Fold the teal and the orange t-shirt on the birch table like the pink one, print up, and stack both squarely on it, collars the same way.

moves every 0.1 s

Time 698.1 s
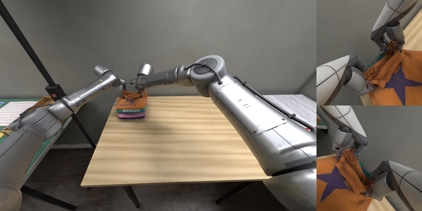C540 R470615419502600497464504593006t516538635i525560636m506560636r488558631e541539336 L438615418499600497472496404008t516462635i526437637m506438636r489439632e394576315

R500499499502500501500t501506498i500501498m500500499 Lt500498499i499500498m500499499
R500499500t500502498i500503498m500503499r500505500 L502498500501501499500t500502499i499496498m500495499r500494500
R501499501501500501500i499502499 L501498502502501499500t500501499i500498499m500498499r500497500
R501500501501500501500t500496499i499505499m500505499r500506500 L501499502t499505499i500495499m500496499r500495500
R501499501502500501500e496502499 L502499502501500500500t499505500i500497501m500497501
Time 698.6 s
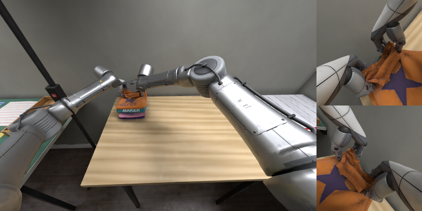C540 R470615420500600499464501593009t517540634i525565634m507564635r488563631e542540336 L438615419500600499471499404013t516463634i525434634m506434635r489434632e394577315

R501499501t499492500i500505501m499506500r500506500 L502498502501500500500t499508500i500495501m500495501r500494500
R501498501t499493500m500504501 L501498501502500500500m500496501
R500499501501500500500t499492500i501505501m500505500r500506500 L501499501t499506500i500495500m500494500r500493500
R500499501502500501500t499495501i500503501m500503501 L501499502501500499500t500502501i500498501m500497500r500497500
R500499500t499494501i500505501m500506501r500506500 L502499502502500499500t499504501i500496501m500495500r500495500
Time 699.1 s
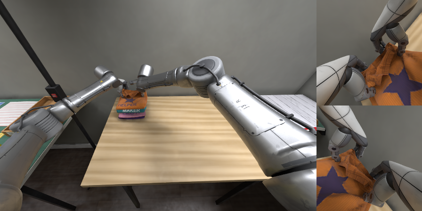C540 R469615422499600501464498593029t515528634i525573635m506573635r488573631e541540336 L439615420501600501471502404031t515473634i525426635m506426635r489425632e395577315

R501499501502500501500t499497500i500503500m500503500 L502499502i500497500m500497500r500498500
R501499501t499495500i500505500m500505500r500506500 L502499501501500500500t499505500i500494500m500495500r500495500
R501499501501500500500t500499500i500501500m500501500r500501500 L502498501501500500500t500501500i500499500m500500499r500500499
R501499501501500500500t499497500i500503500m500504500r500503500 L501498502502500500500t500503500i500498500m500498500r500497500
R501499501502500501500m500502500 L501499502t500501500r500499500
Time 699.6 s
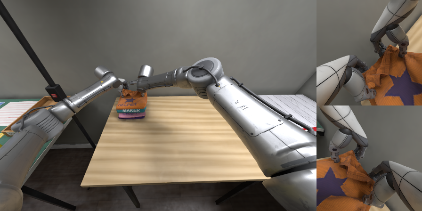C540 R469615424499600503464496593039t514523634i525578636m506578636r488579631e540541336 L439615422501600504471505404039t514477634i525422636m506422635r489421631e395578316

R501498501t499495500i500505500m500505500r500505500 L501499502501500500500t499505500i500495500m500495501r500495500
R501498501t500498500i500502500m500501500r500501500 L501498502502500499500t500501500i500499500m500499500r500499500
R501499501502500501500t499496500i500504500m500504500r500504500 L501498501t499504500i500497500m500496500r500496500
R501499500t499494500i500506500m500506500r500506500 L501499501t499506500i500494500m500494500r500494500
Rt499492500i500508500m500509500r500509500 Lt499509500i500491500m500491500r500491500
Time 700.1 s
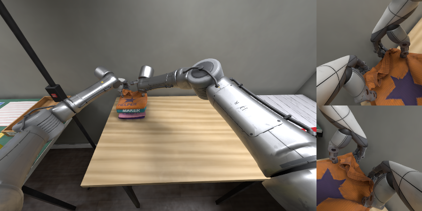C540 R469615425497600506464493593052t513517634i525585636m506585636r488585632e540542336 L439615424502600506471507404050t513482635i525416636m506416636r488415631e396578316

Ri500506500
hold
Rt500498500
Rt500498500
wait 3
Rt500499500
hold
hold
R502499497t500499500
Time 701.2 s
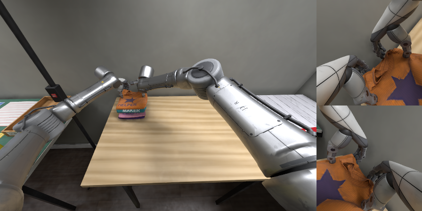C540 R469615425497600506464493593064t512511634i525590636m506591636r488591632e540542336 L439615424502600506471507404063t512489634i525410636m507409635r488409631e396578316

hold
hold
hold
R501497499 L501497499501500500500
R501495500501500500500 L501495500502500500500
R502493499502500501500 L500493500502500500500
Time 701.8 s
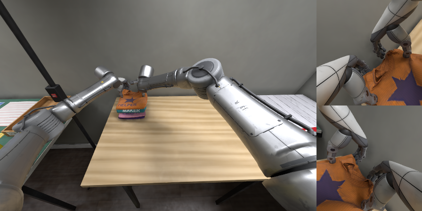C540 R469614426497600507464492593064t512511634i525590636m506591636r488591632e540541336 L439614424502600508471508405063t512489634i525410636m507409635r488409631e396578316

R502493499502500501500 L500493500502500500500
R502492499502500501500t500501500 L501492500502500499500
R501492498502500501500 L501491499502500499500
R501490498502500501500 L501490499502500499500
R502489498502500501500t500501500i500499500m500499500r500499500 L501489498502500499500t500499500i500501500m500501500r500501500
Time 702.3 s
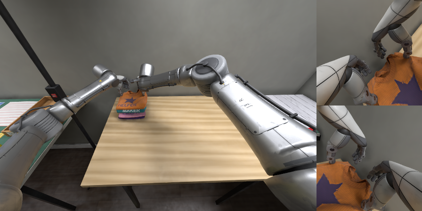C540 R469610426495599511464489593064t512511634i525590636m506591636r488591632e543539336 L439610425503599511472512405063t512489634i525410636m507409635r488409631e395578315

R502487497502499500500t500504500i500498500m500498500r500495500 L501487498502500500500t500496500i500502500
R501485497502500500500t500501500i500499500r500499500 L501485498t500500499i500501500e499492502
R501482496t500503500i500499500r500499500e500490498 L501482496501500500500t500500499r500502500
R502482494t500509499i500495499m500497499r500498500e501488498 L501481495t500494499i500504499m500503499r500504500
R502483492t500502500i500497500m500497500 L502484493t500499500i500501500m500502500r500501500
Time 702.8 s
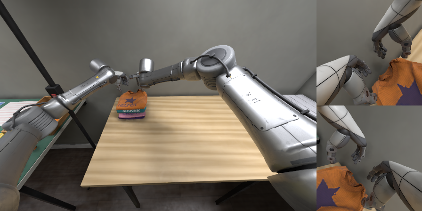C540 R469602425495599513464486592056t513516634i525587635m506588635r488588632e546532336 L439602424504599514472514405058t513486634i525412635m506411635r488412631e392574315

R502488492t500503500i500498500m500498500r500495500 L502487492t500497500i500503500m500504500r500503500
R502491491499500500500t500509499i500494500m500496500r500496500 L501491491499500500500t501497500i500505500m500505500r500505500
R501494489t500502500i500497500m500497500r500498500 L501494490t501496500m500505500
R502495488499500500500t500502500i500495500m500495500r500496500 L500496488499500500500t501496500i500505500m500505500r500505500
R503496487t500501501i500496500m500495500r500495500 L500496487499500501500t501497500i500505500m500505500r500505500
